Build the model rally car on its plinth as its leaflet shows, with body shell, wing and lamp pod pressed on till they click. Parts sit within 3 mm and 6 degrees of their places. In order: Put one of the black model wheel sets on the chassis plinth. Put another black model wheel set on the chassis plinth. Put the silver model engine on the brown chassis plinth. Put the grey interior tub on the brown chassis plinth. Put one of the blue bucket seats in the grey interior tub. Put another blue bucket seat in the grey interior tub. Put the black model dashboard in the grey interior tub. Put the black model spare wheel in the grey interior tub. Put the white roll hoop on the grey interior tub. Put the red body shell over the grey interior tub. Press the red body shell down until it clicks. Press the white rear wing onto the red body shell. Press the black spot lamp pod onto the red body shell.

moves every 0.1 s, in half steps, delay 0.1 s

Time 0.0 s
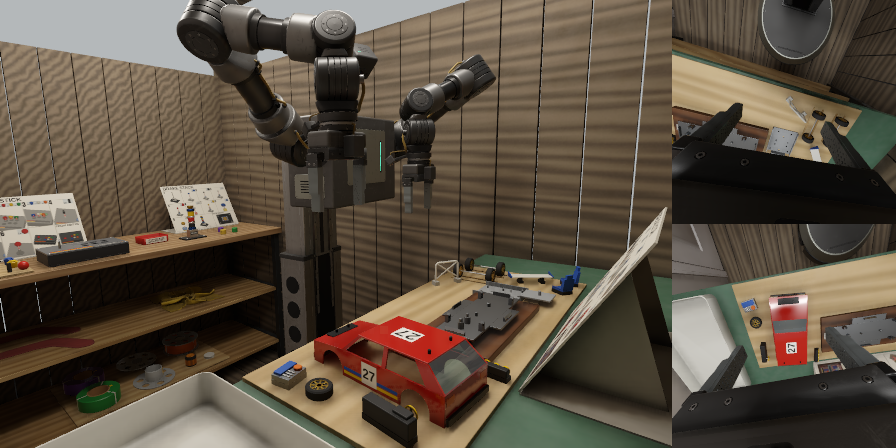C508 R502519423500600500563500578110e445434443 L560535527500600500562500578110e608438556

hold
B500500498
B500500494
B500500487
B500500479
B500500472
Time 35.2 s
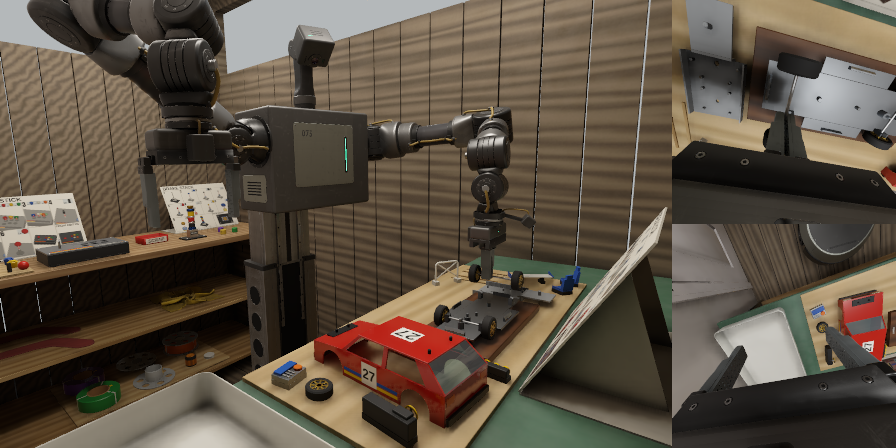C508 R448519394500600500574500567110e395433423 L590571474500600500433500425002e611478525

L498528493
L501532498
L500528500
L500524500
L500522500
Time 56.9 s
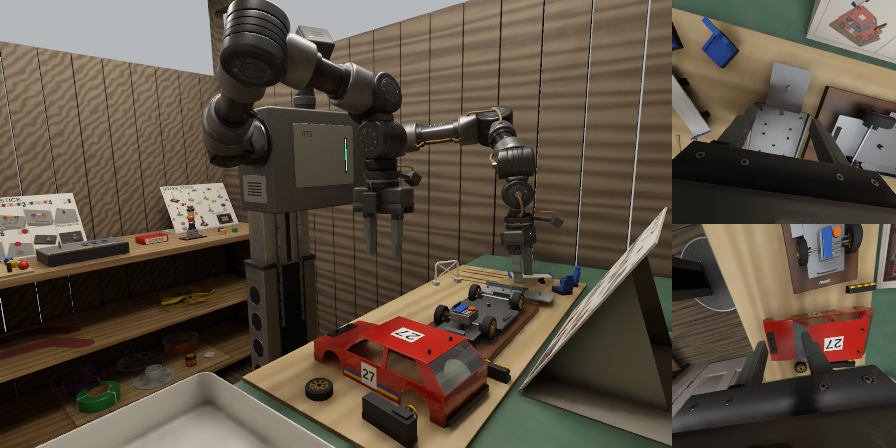C508 R519544434500600499575499433047e468452409 L621577491509599493434500425074e622476548

R382502495e397498477
R412502496 L500500500498500499500
R442502499
R472502500
R489500500
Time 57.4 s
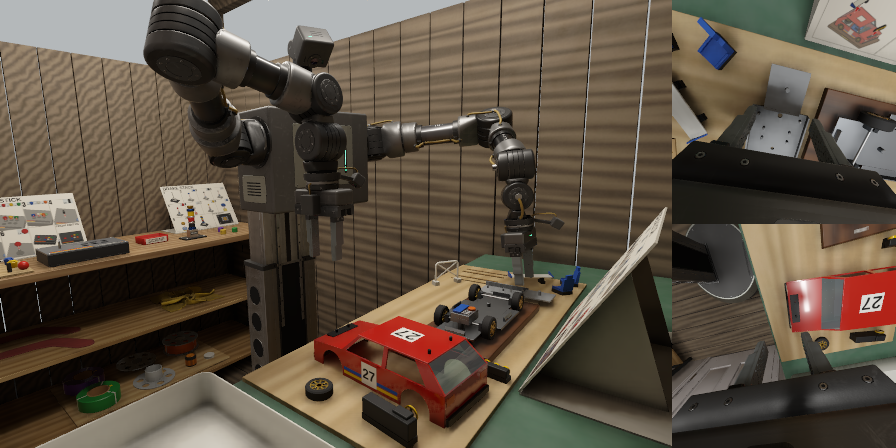C508 R493544433500600500575500433047e445452403 L621578491510599491434500425074e622476548

R498500499500500500500
hold
hold
hold
hold
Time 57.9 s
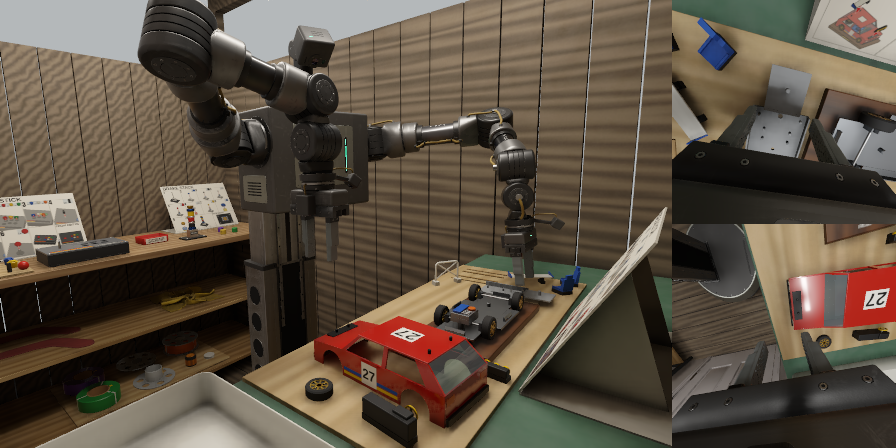C508 R492544433500600500575500433047e444452403 L621578491510599491434500425074e622476548

L502498501
L504498501
L504500501
L503506499
L501516498
L501524498
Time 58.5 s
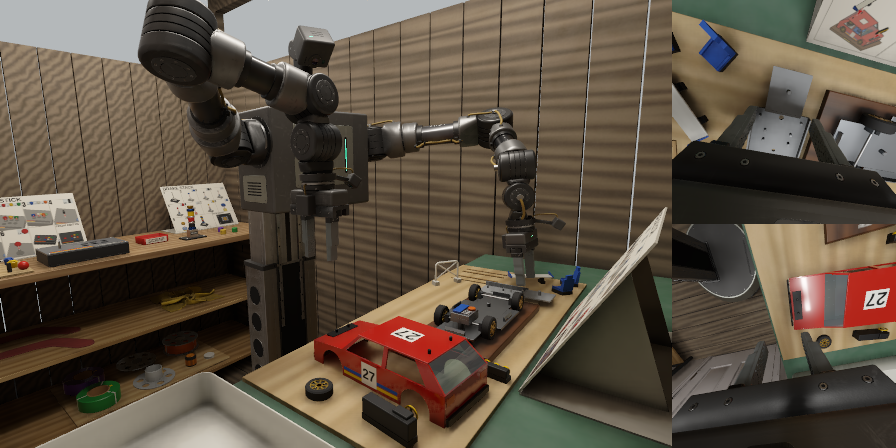C508 R492544433500600500575500433047e444452403 L622579490510599491434500425074e622477548

L503534499
L503536497
L503536497
L503530497
L503518499
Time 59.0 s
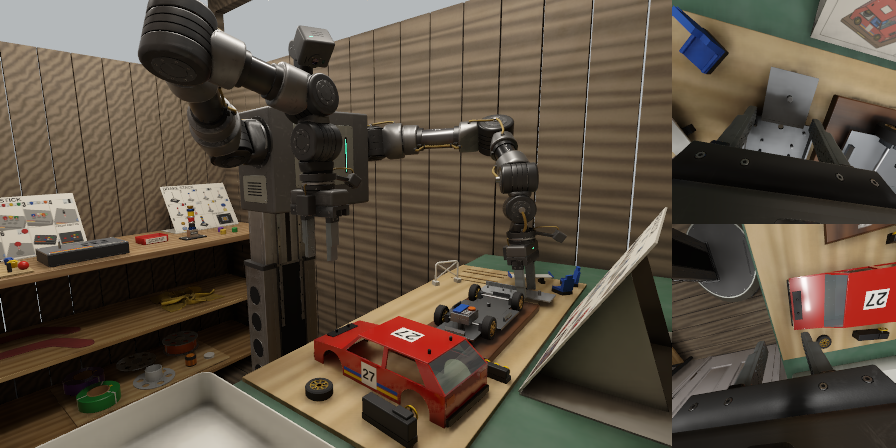C508 R493544433500600500575500433047e444452403 L623587490510599491434500425074e622483546

L500510500
L500502500
hold
hold
L500500500502500501460
L500500500502500501460
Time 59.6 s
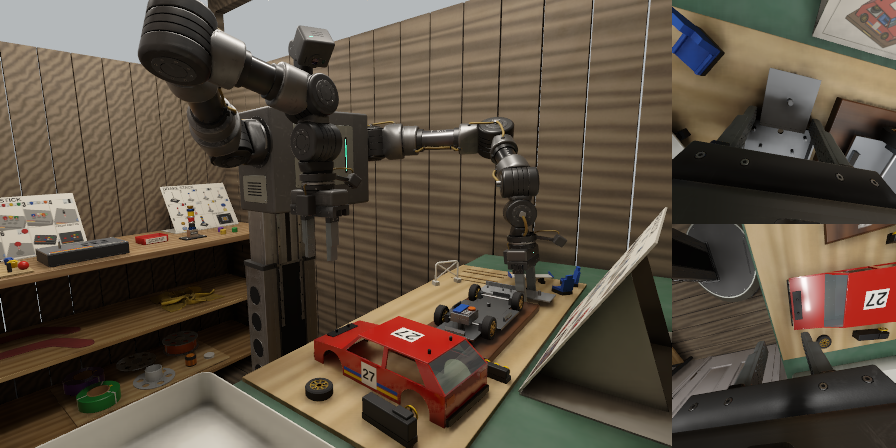C508 R492544433500600500575500433047e444452403 L623589490509599492434500425074e621484545

L500500500500500500460
L500500500500500500460
L500500500500500500490
L500500500500500500490
L500498500498500499490
hold
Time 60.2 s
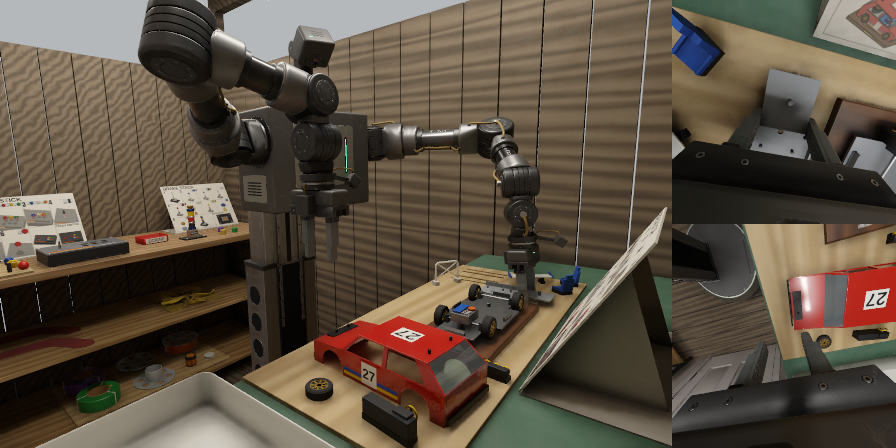C508 R492544433500600500575500433047e444452403 L623589490509599492434500425059e621484545

hold
L500500500
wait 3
L500494500
L499486502
L498468506
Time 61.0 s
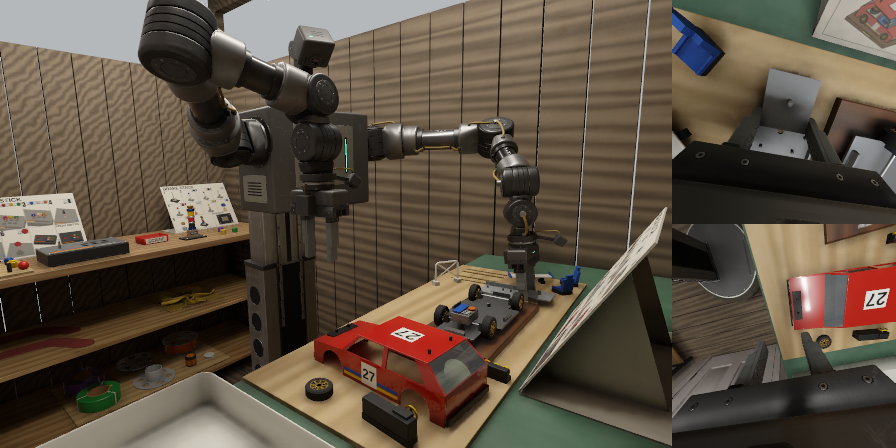C508 R493544432500600500575500433047e444452403 L623587490510599491434500425059e622483546

L498454510
L496438522
L494432536
L493436555502500501500
L492446574
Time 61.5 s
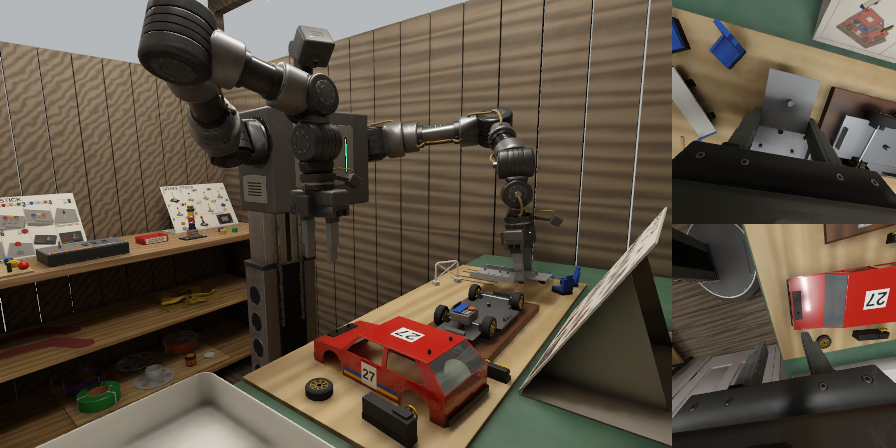C508 R492544432500600500575500433047e444452403 L622574496510599491434500425059e624474555

L489458599
L487468617
L484482625e509488620
L484494623e502498615
L484512612
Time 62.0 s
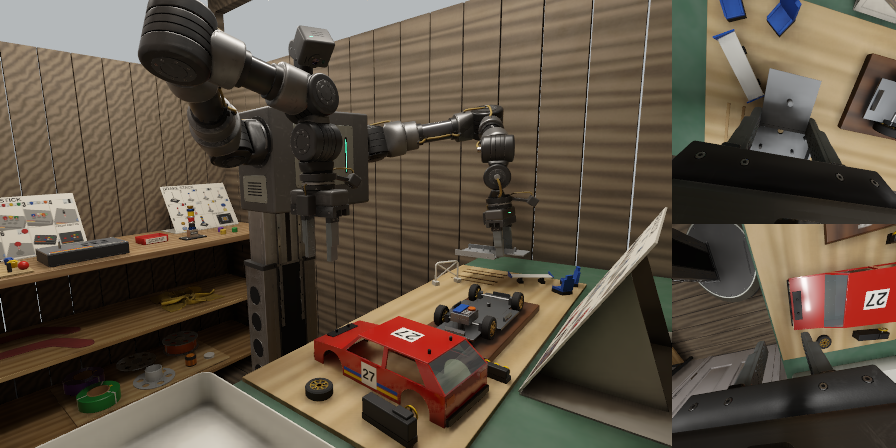C508 R493544433500600500575500433047e444452403 L619567524510599491434500425059e627470581

R498500499 L488526596e496542597
L490540575e495550578
L494550554e496542548
L495558535e498532521
L498562521
